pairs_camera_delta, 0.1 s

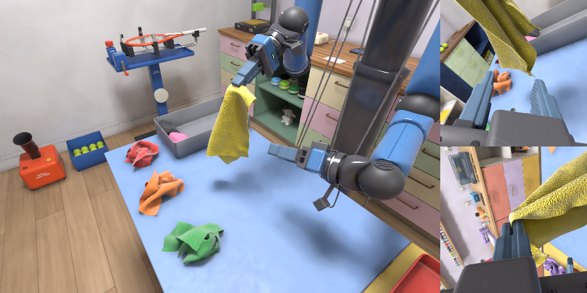R 48 -161 614, -66 75 -10, 43 48 77, 2. L 148 13 608, -73 -24 64, 60 22 77, 46. Base. Camera 607, -3 -79 -62

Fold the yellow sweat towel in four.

R: position x=+1 y=-2 z=-1 rotation rx=-0.3 ry=-0.2 rz=+0.3 grip=-2 | L: position x=-3 y=+10 z=+7 rotation rx=+4.5 ry=+2.8 rz=-4.6 grip=-3 | base forward=+0 left=+0 turn_left=+0.0
